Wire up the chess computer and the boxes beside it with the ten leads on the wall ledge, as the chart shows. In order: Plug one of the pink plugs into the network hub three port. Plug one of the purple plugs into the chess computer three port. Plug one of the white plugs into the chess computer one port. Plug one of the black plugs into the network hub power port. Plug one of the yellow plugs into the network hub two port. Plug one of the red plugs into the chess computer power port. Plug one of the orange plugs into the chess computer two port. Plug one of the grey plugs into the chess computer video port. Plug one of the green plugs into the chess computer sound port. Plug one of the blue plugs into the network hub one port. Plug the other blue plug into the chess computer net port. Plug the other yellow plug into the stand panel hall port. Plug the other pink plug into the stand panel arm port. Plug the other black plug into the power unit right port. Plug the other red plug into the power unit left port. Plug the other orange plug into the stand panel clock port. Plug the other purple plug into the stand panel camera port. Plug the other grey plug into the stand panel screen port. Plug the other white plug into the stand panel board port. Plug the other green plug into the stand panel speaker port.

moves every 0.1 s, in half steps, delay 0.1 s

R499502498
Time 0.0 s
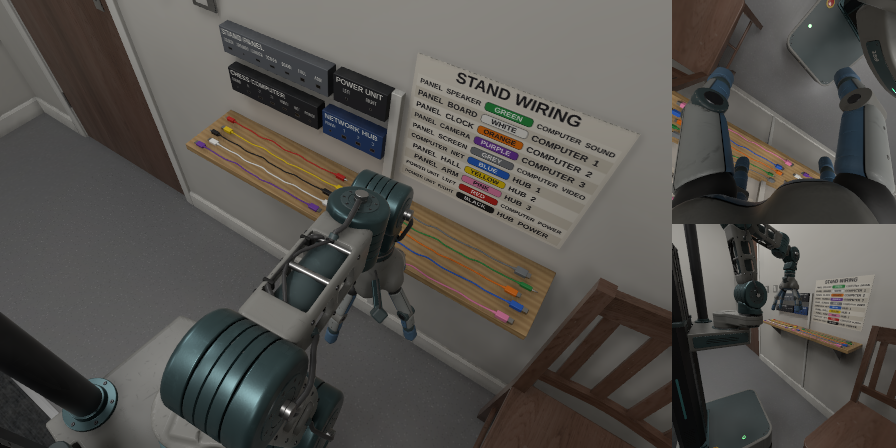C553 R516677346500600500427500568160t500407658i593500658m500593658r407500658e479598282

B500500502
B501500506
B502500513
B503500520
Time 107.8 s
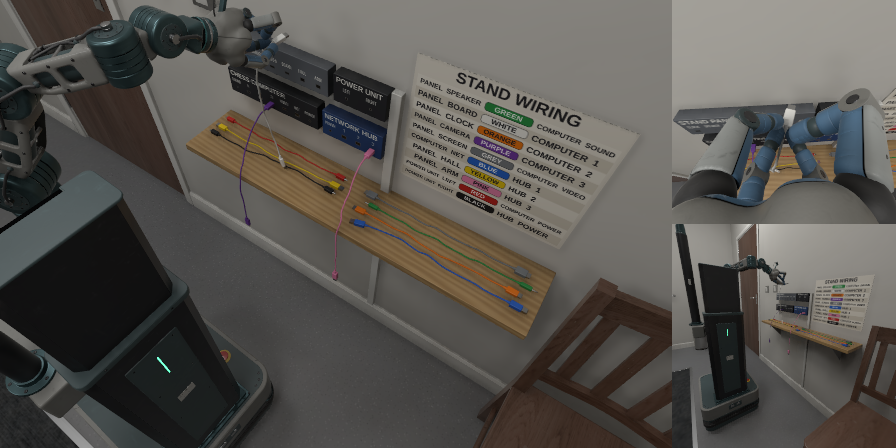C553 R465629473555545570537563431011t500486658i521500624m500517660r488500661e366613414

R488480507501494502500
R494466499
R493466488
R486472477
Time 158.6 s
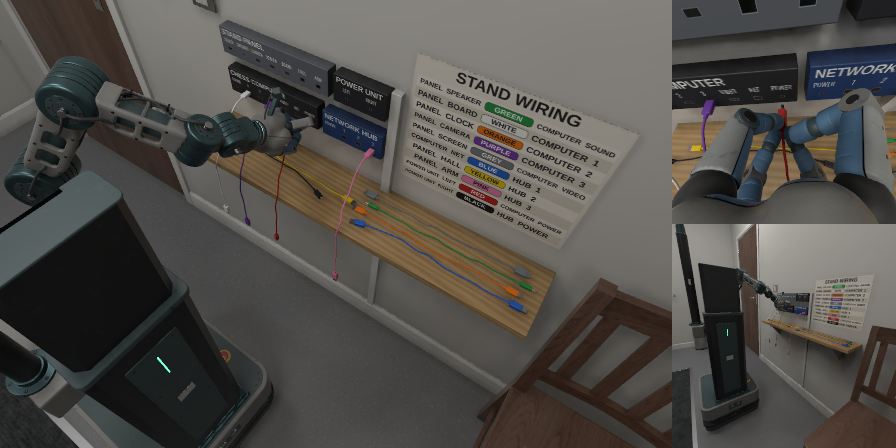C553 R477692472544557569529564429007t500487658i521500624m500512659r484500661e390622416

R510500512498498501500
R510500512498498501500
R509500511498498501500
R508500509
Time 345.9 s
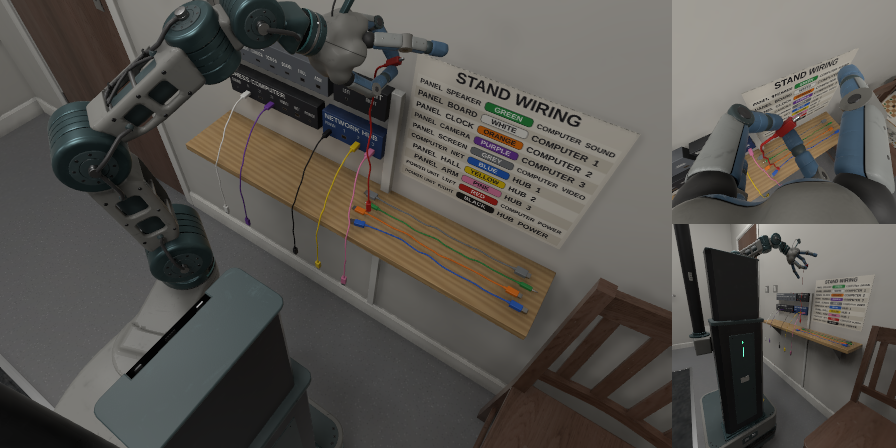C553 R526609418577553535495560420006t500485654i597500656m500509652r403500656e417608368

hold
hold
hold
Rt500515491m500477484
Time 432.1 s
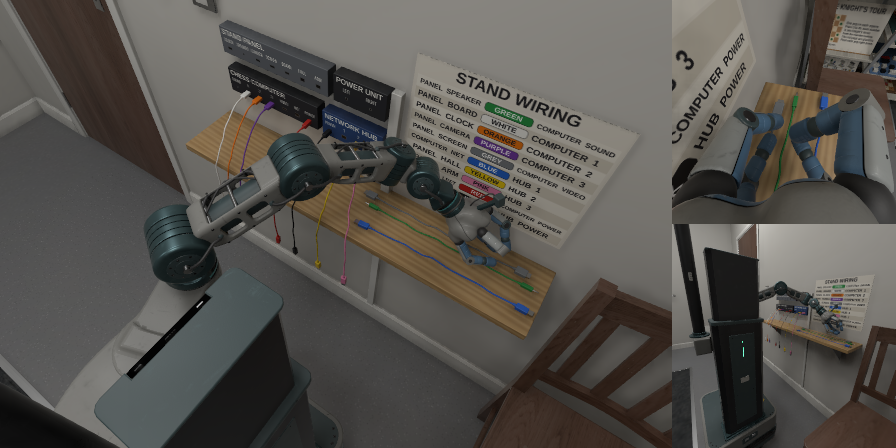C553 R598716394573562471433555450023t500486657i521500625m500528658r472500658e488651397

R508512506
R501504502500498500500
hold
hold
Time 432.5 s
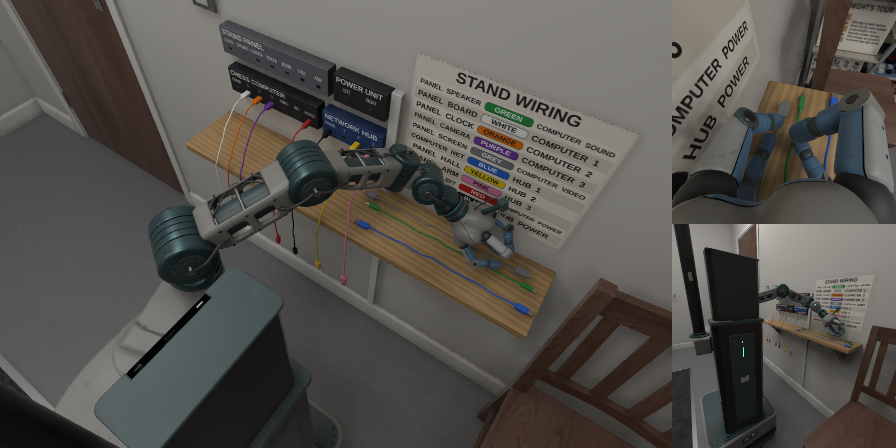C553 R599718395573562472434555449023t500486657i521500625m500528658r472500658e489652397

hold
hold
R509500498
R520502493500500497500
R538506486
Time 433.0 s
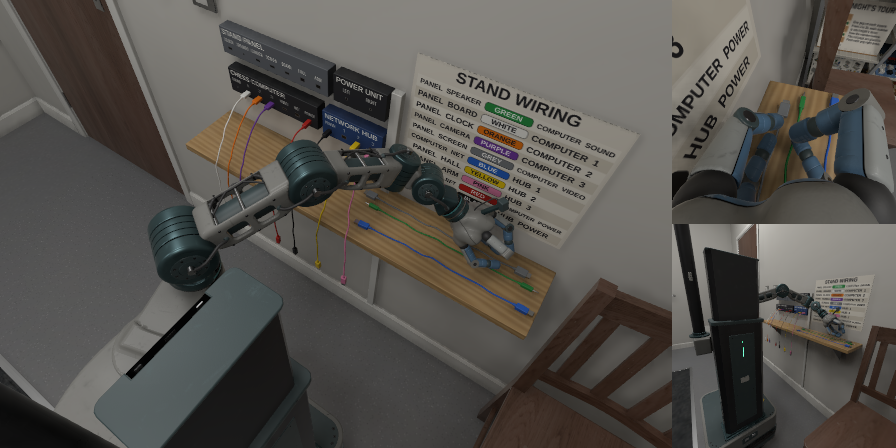C553 R601718395574562472434556449023t500486657i521500625m500528658r472500658e490653397

R549506480499502498500
R549510480
R542514485500502497500
R528518490
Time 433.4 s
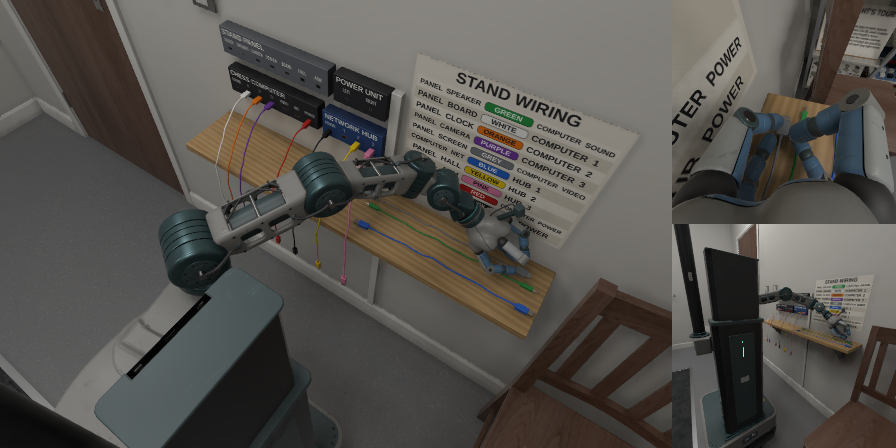C553 R610720391574561471434556450023t500486657i521500625m500528658r472500658e498661394

R516520494
R507518499
R503516500
R502510499
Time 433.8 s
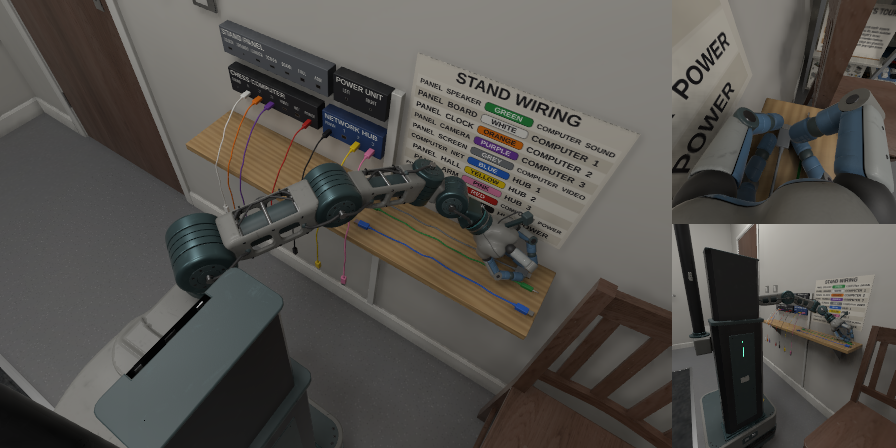C553 R613724390574560471434557450023t500486657i521500625m500528658r472500658e500664394

hold
Rr499500500
Rm500502501r498500499
Rr497500499
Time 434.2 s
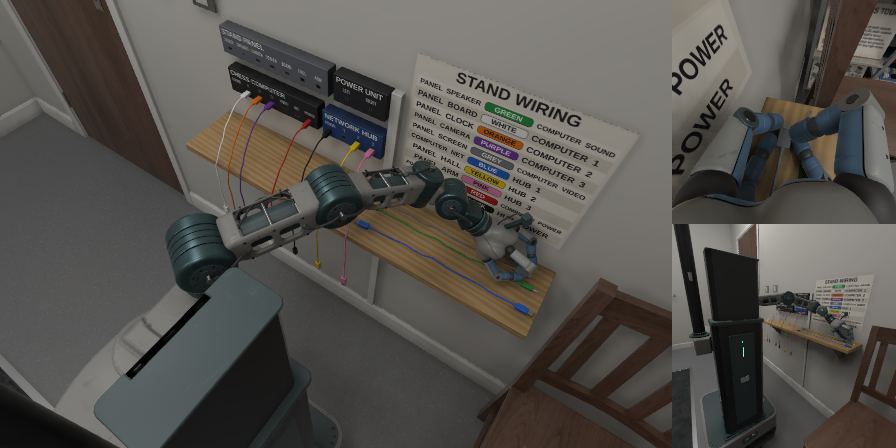C553 R614724390575560471435557450023t500486657i521500625m500528657r472500657e501665393

Rm500503502r496500500
Rm500495501r504500501
Rm500494501r506500501
Rm500494501
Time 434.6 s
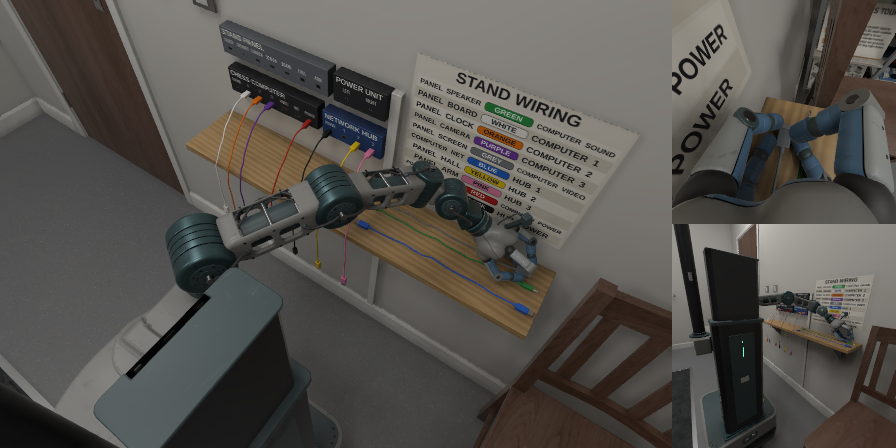C553 R614724390574560471435557450021t500486657i521500625m500526658r473500657e501665394

Rm500494501
Rm500494500
Rm500491498
Rm500487495
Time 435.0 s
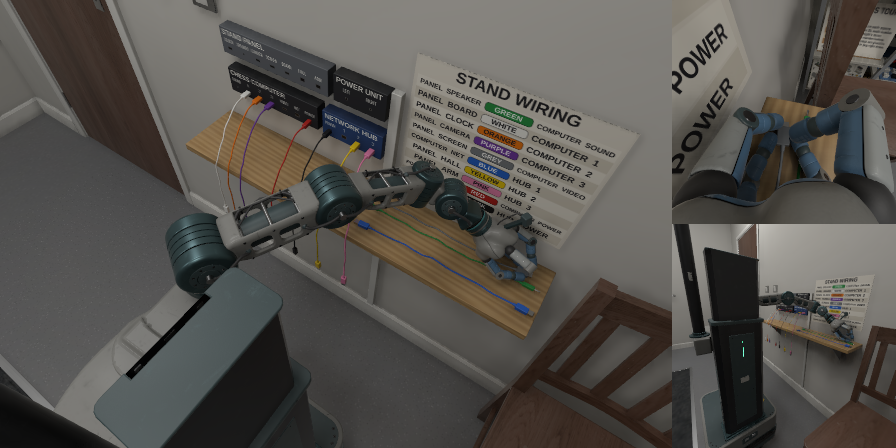C553 R613724390575560471435557450018t500486657i521500625m500523660r474500658e501664394

hold
hold
Rm500495497
hold
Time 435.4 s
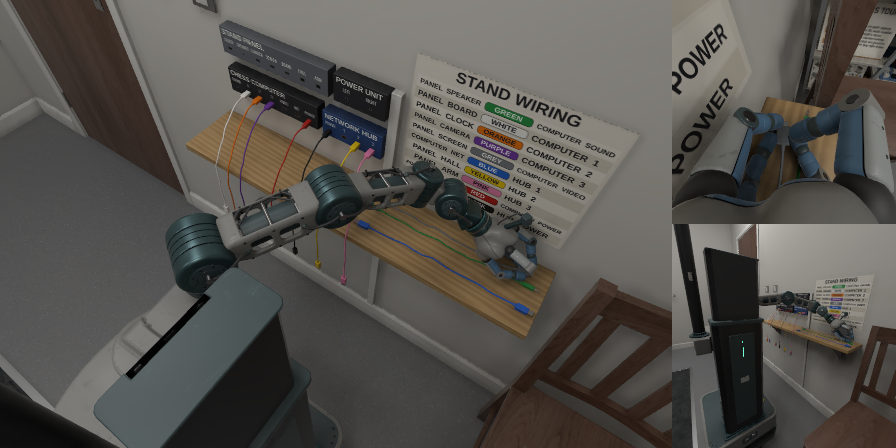C553 R614724390575560471435557450017t500486657i521500625m500522660r474500658e501664393

Rm500494497
Rm500491496
Rm500488495
R500500497m500486494
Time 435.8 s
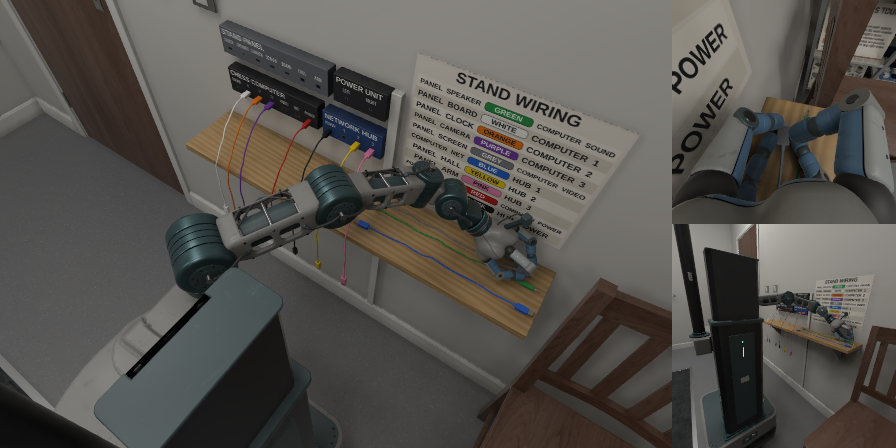C553 R614724390575560471435557450018t500486657i521500625m500523660r474500658e501664393

R500496497
R498488494
R498478491
R499476490
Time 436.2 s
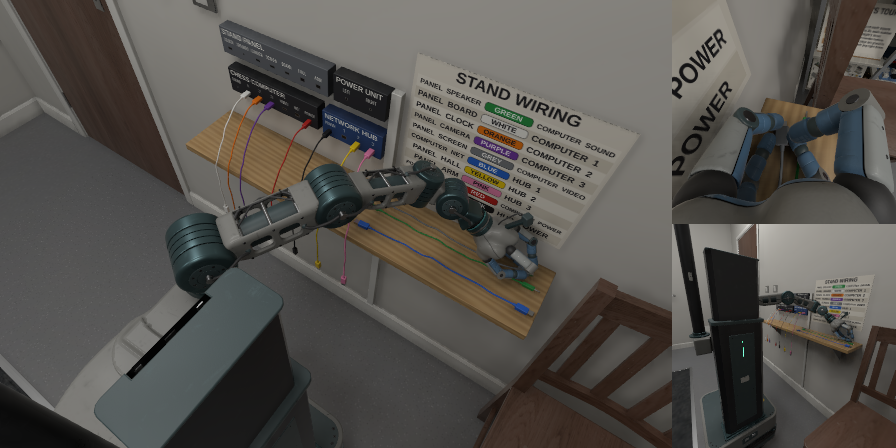C553 R613723389574560471434557450012t500486657i521500625m500517657r470500660e500662393

R498482491
R499490496m500507502
Rm500511504
Rm500512504
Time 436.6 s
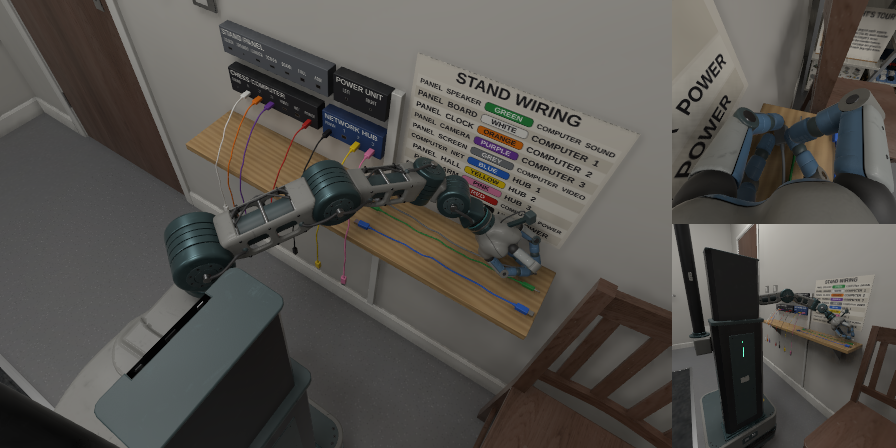C553 R613719388574560471435557450009t500486657i521500625m500514656r469500660e499661392

Rm500509503
Rm500499500
R498500494500502500500m500494498
R496500485500506500500m500492497
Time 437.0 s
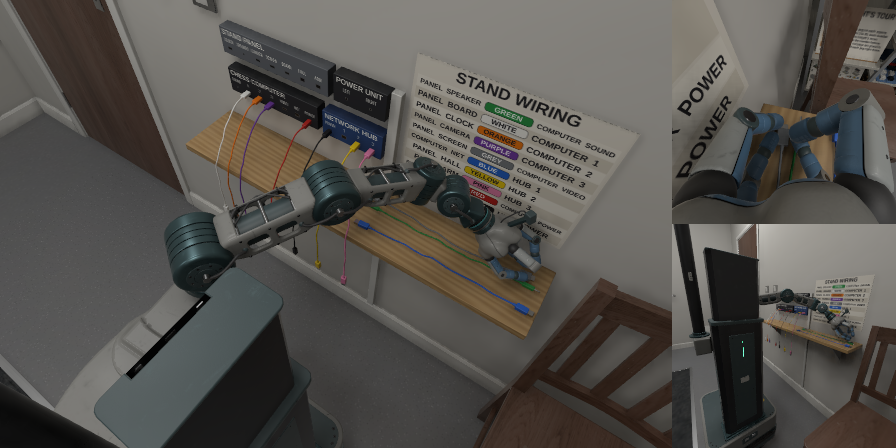C553 R613719388574560471434557450020t500486657i521500625m500525660r477500658e500661392

R491500471500514500500
R488500455500522500500
R485498445500526500500
R484498440500528500500m500499500
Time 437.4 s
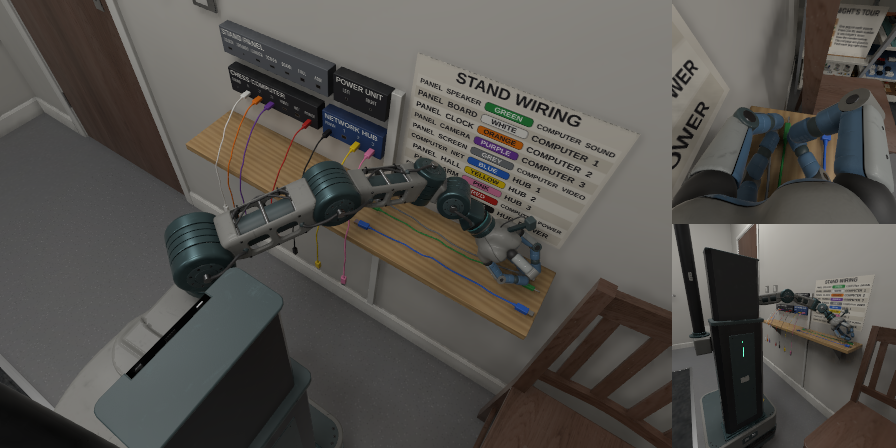C553 R611720380570560462429557458014t500486657i521500625m500519658r477500657e500662392

R483500442500528500500
R485502445498526501500
R488504461498518501500
R492510475500512500500
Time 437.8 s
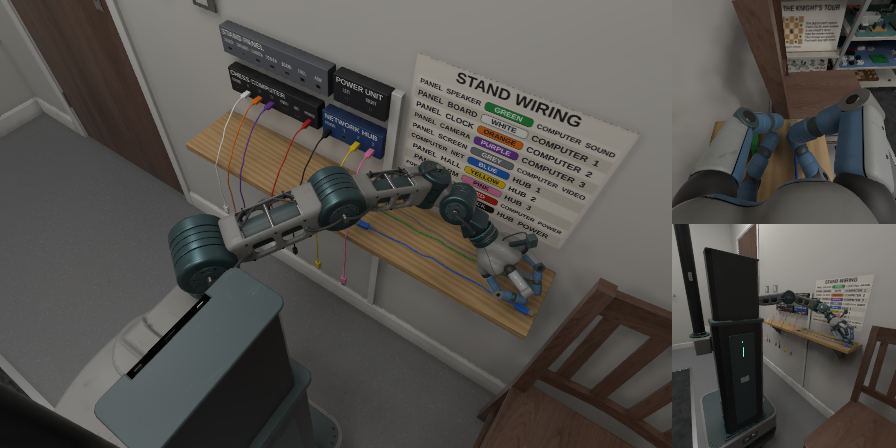C553 R607720368562560449422557473013t500486657i521500625m500518658r477500657e503664390

R495512488
R499510496
R500506500
hold
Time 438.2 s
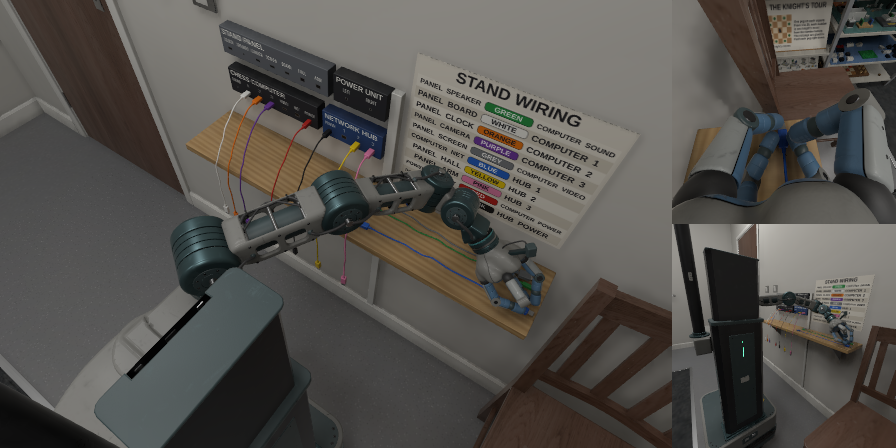C553 R607722366560560447421557475013t500486657i521500625m500518658r477500657e504665390

hold
hold
R500494500
R500488503
R496482511500498500500
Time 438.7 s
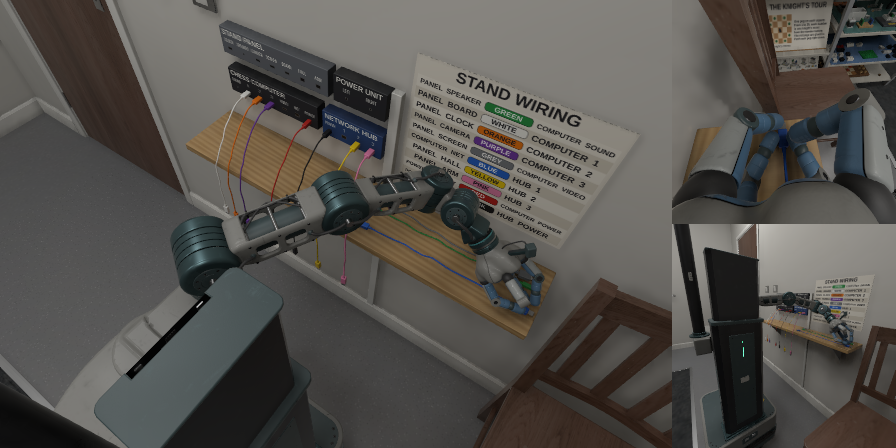C553 R607722366560560447421557475013t500486657i521500625m500518658r477500657e504665390

R492480522500494500500
R486484540500488500500
R482488554500482500500
R479494565500480503500
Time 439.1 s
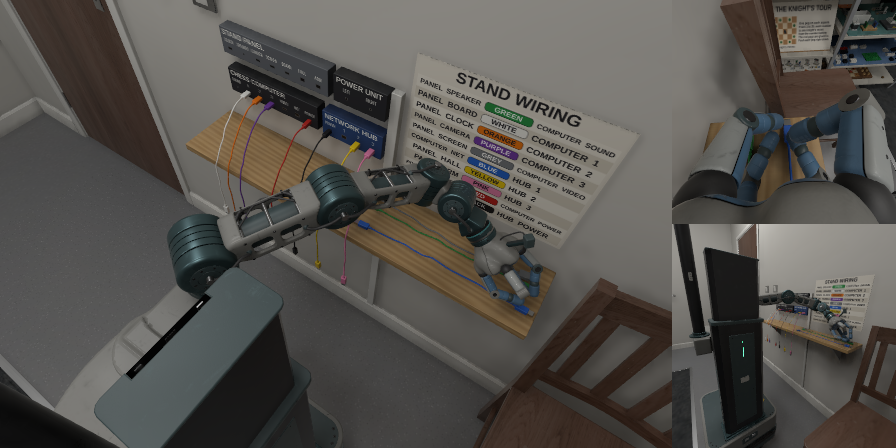C553 R605718372563560451423557470013t500486657i521500625m500518658r477500657e498660393

R477496566501478502500
R480498564501480502500
R481498558501482502500e475476513
R488498544500486500500
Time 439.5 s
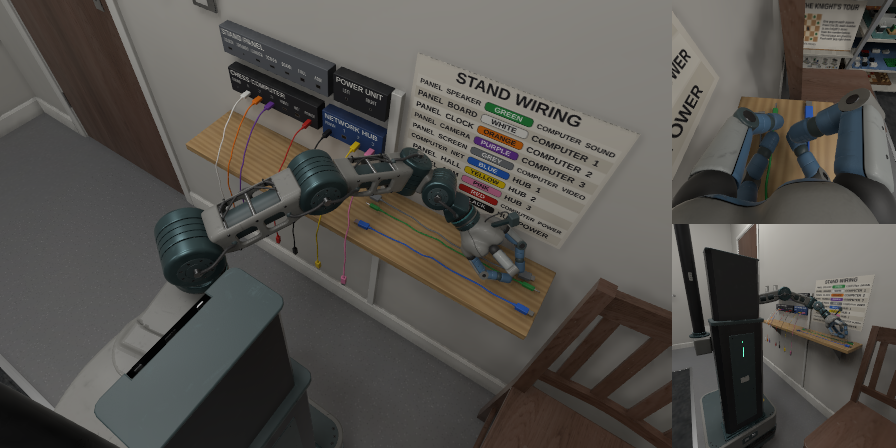C553 R601717387569561462428556459013t500486657i521500625m500518658r477500657e491655397

R492500528500490500500
hold
R500500503
hold
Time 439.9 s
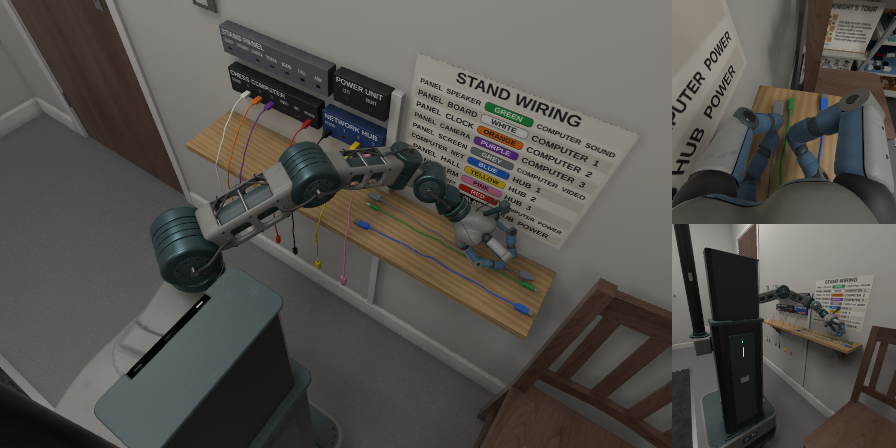C553 R599717392572561466431556455013t500486657i521500625m500518658r477500657e490654398

hold
Rm500506499r495500500
hold
Rm500506500r495500500
Rm500507501
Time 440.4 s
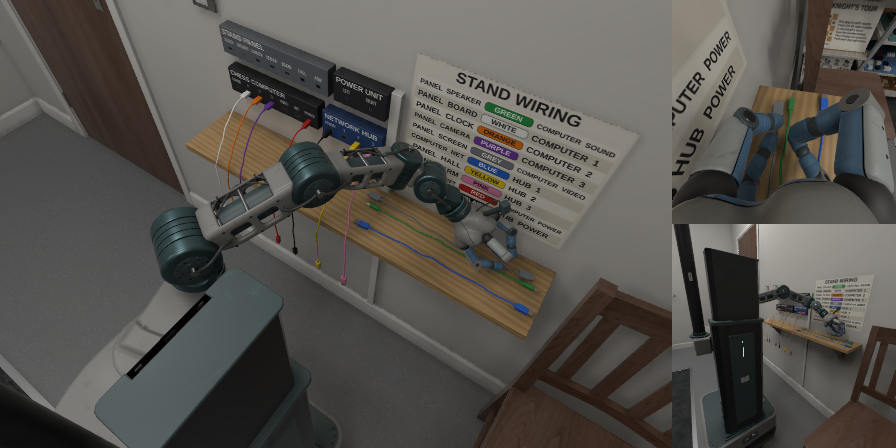C553 R600717392571561466430556455018t500486657i521500625m500523657r473500657e490654398

Rr499500500
hold
hold
hold
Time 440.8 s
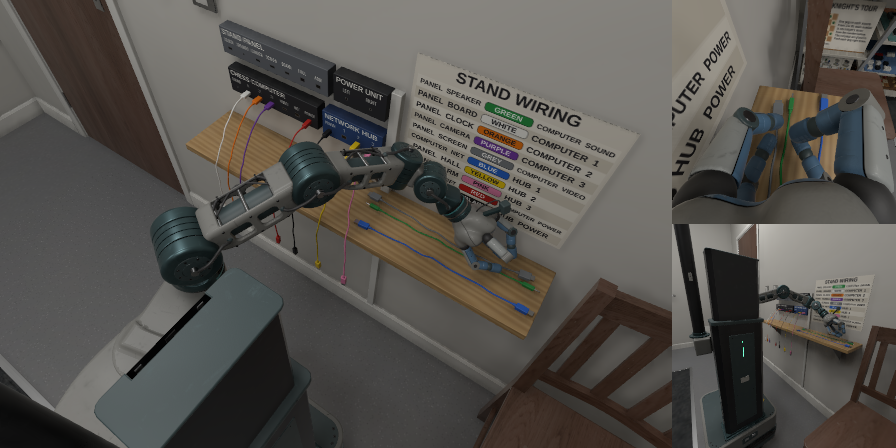C553 R600717392571561466430556455023t500486657i521500625m500528658r472500657e490654398

hold
R511502501501494502500
R526506499502488506500
R543512498504482507500
R551518502504476507500
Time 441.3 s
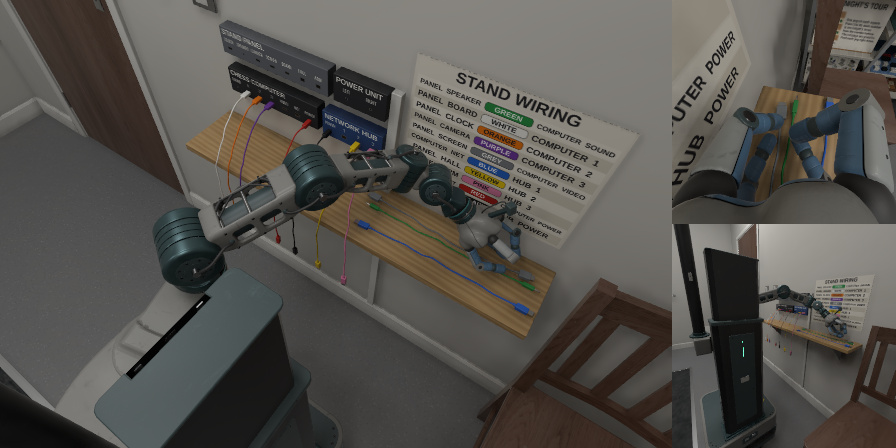C553 R605718392572564472432554450023t500486657i521500625m500529658r472500657e493655395

R541524502504480507500
R526524499501490504500
R512520498501496502500
R502514493500500500500
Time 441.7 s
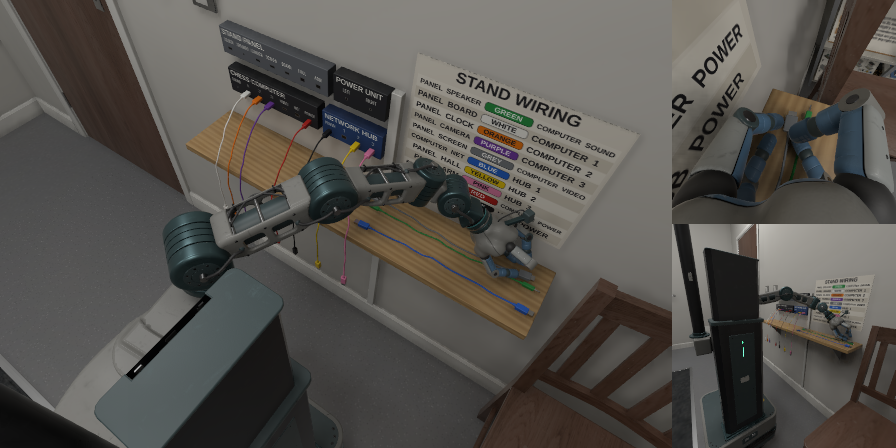C553 R611723392571567479435552445023t500486657i521500625m500529658r472500657e499658391

R496506485500504500500
R494502487502506499500
R498498488500510497500
R504496492499514496500
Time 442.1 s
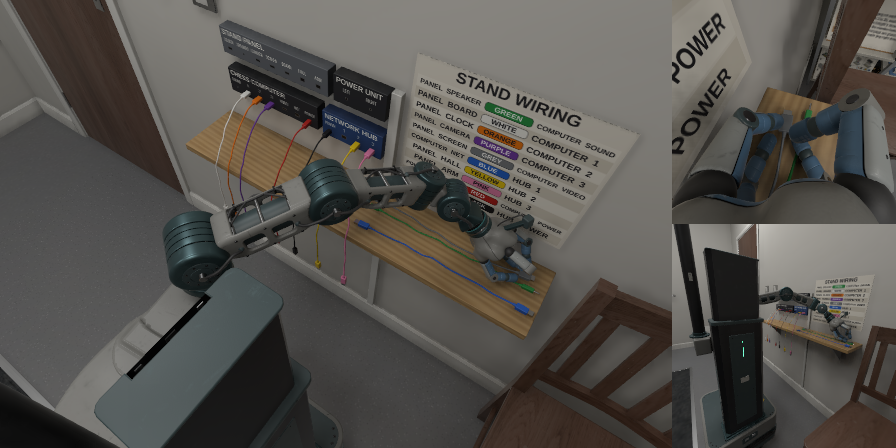C553 R610724389571566476433553448023t500486657i521500625m500528658r472500657e499658391

R514498498496514493500
R520500499495514491500
R517504496495510491500
R513508494498506494500
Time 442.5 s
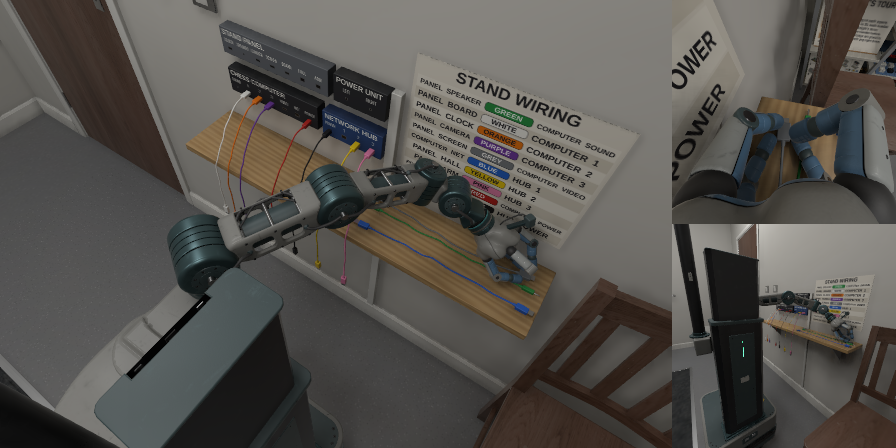C553 R614724388572562468431556453023t500486657i521500625m500528658r472500657e502665393

R507506496499502496500
R504506499
Rm500501500
Rm500502500r499500501
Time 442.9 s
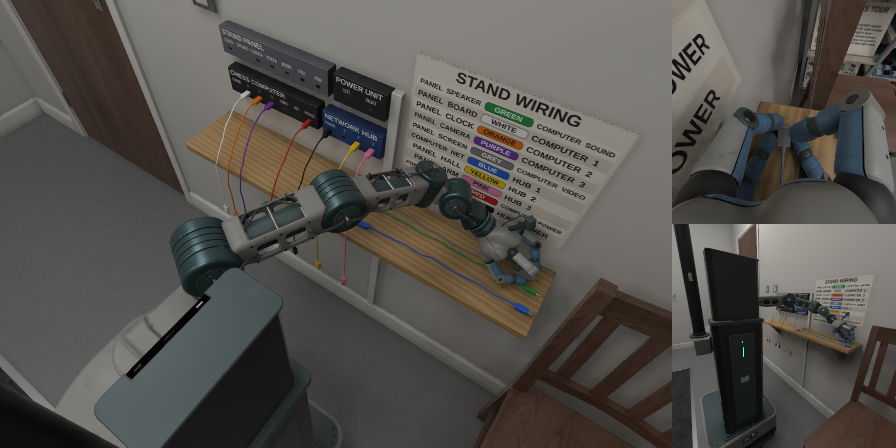C553 R615724388573560467432557454022t500486657i521500625m500527657r472500657e503667393

Rm500504500r498500501
Rm500505501r496500501
Rm500506502r495500501
Rm500494501r506500501
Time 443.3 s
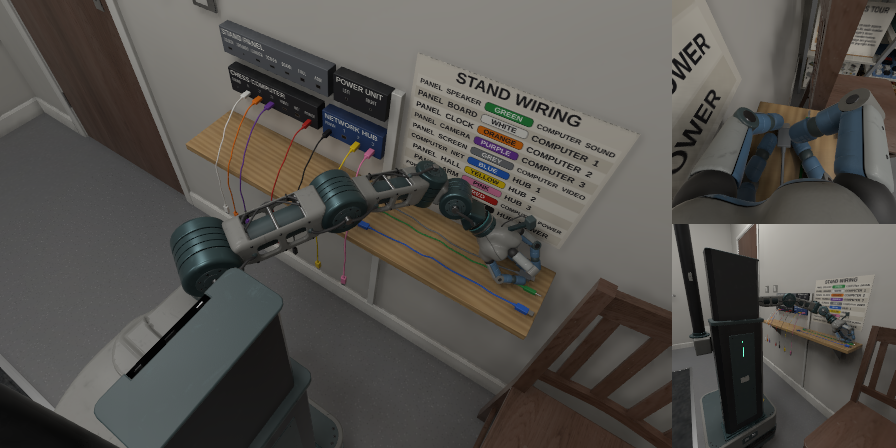C553 R615724388573560467432557454023t500486657i521500625m500528657r473500657e503668393

hold
hold
Rm499498500r502501500
Rm499498500r502501500
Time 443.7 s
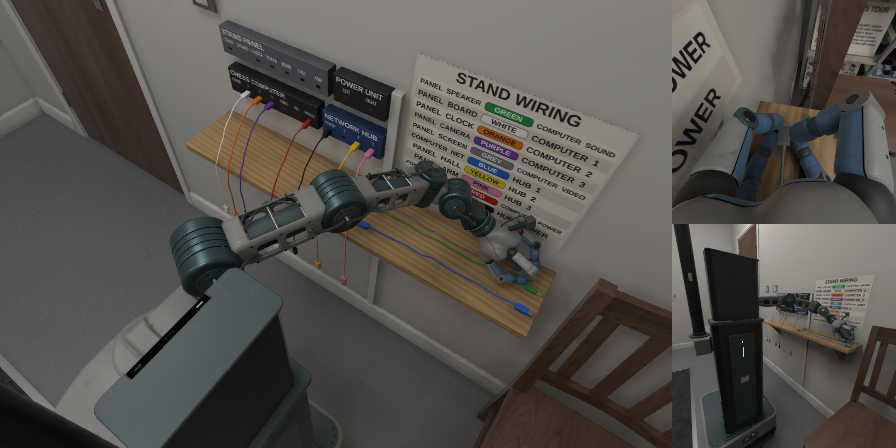C553 R615724388573560467432557454020t500486657i521500625m500525658r475500659e503668393

Rm499498499r502501500
hold
hold
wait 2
R500498500
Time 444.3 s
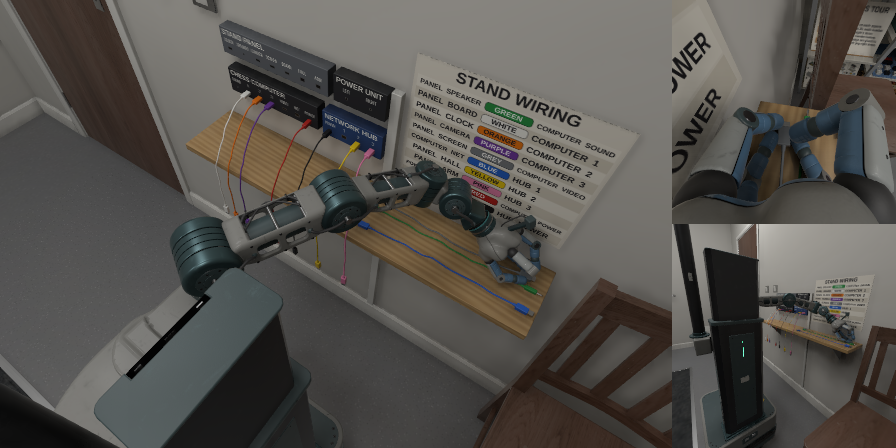C553 R615724388573560467432557454020t500486657i521500625m500525658r476500659e503668393

R499492498
R501482492500502500500
R502474483500506500500
R501480467500512500500r503500499
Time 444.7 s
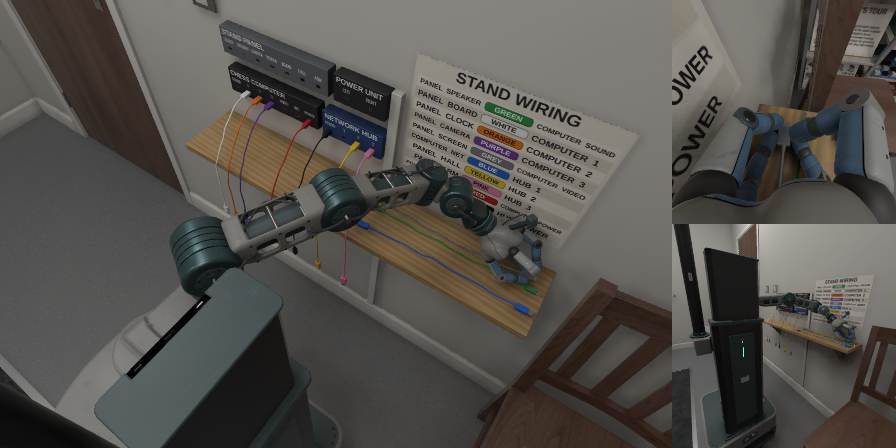C553 R615721386572560465431557455021t500486657i521500625m500526658r475500660e503666393

R501492457500516500500
R502504465500514500500
R502512477500510500500
R501510492
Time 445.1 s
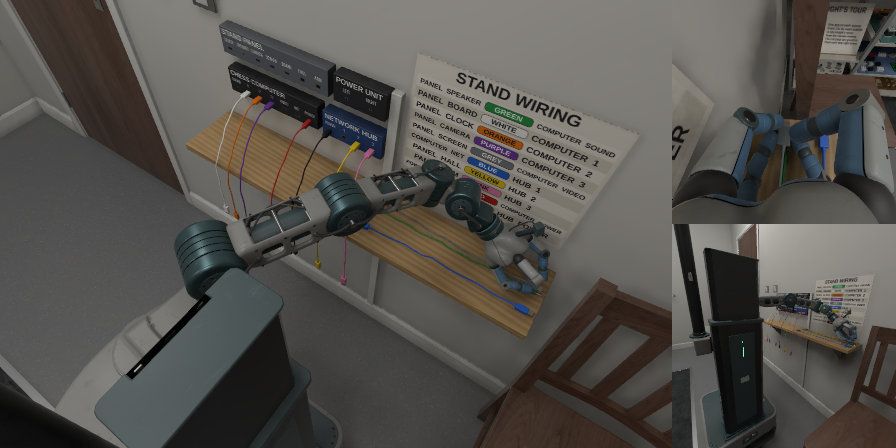C553 R615721379568560459427557462021t500486657i521500625m500526658r475500660e506668391

R500508497
hold
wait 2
Rm500504500r496500500
Rm500506500r494500500
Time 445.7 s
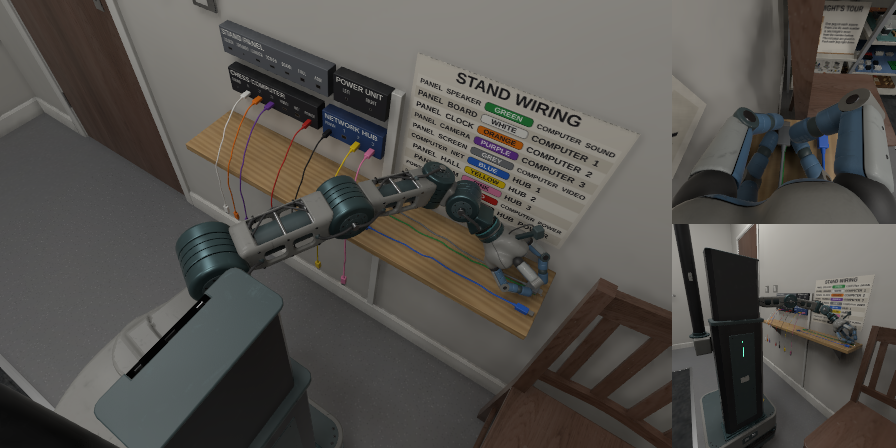C553 R615722378568560458427557462021t500486657i521500625m500526658r475500659e506669391

Rm500507500r493500500
Rm500503500r497500500
Rm500499500r501500499
Rm500497499
Rr502500498
hold
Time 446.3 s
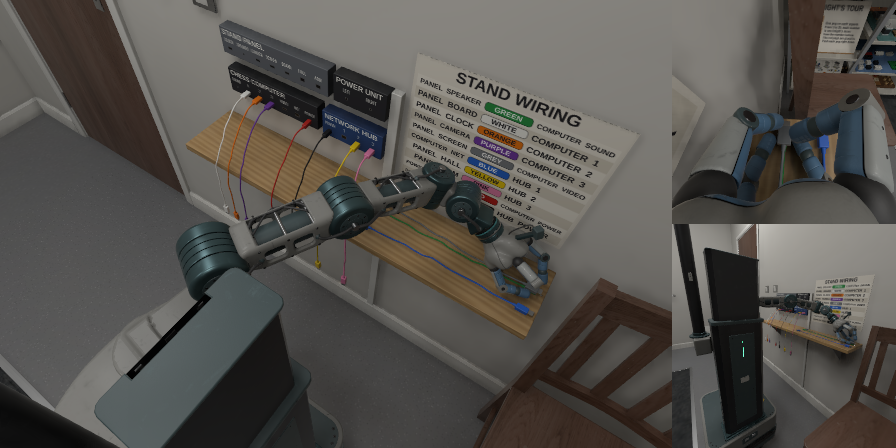C553 R615722378568560458427557462024t500486657i521500625m500529657r472500657e506669391

Rm500499500
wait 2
R494502502500502500500
R490502506501504502500
R486504512501506502500
R483506511501508502500
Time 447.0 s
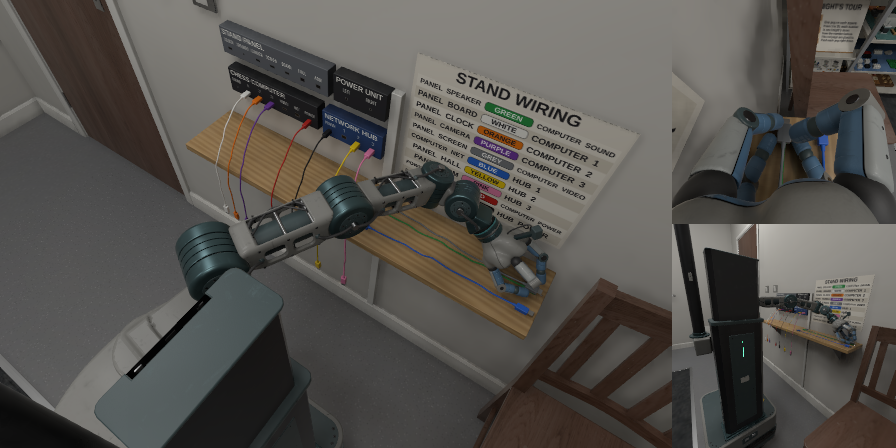C553 R614723380567561457426556464023t500486657i521500625m500529658r472500657e506670392

R486506512501508502500
R486504509
hold
R495498504500502500500
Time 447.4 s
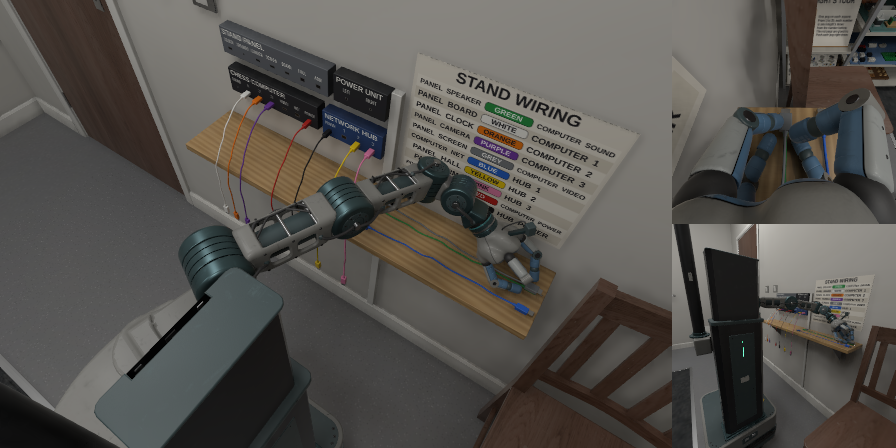C553 R611724381565562455424556468023t500486657i521500625m500528658r472500657e506672393

hold
hold
hold
hold
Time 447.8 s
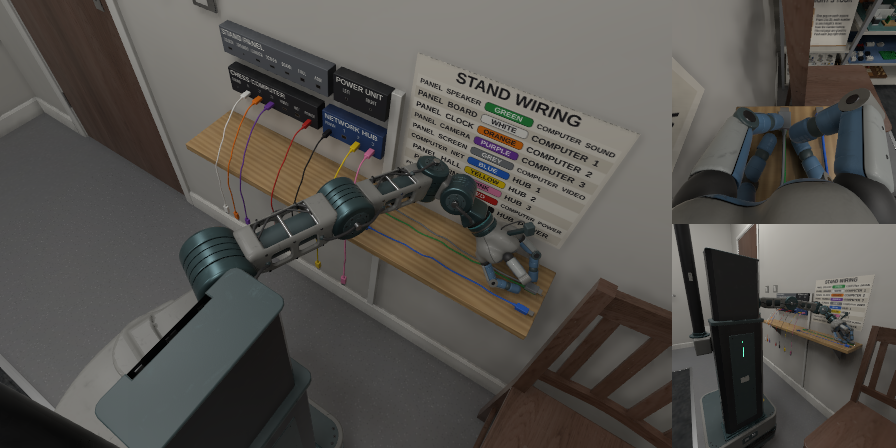C553 R611724382564562454424556468023t500486657i521500625m500528658r472500657e506673393

hold
Rm500494501r506500501
hold
Rm500494500r506500501
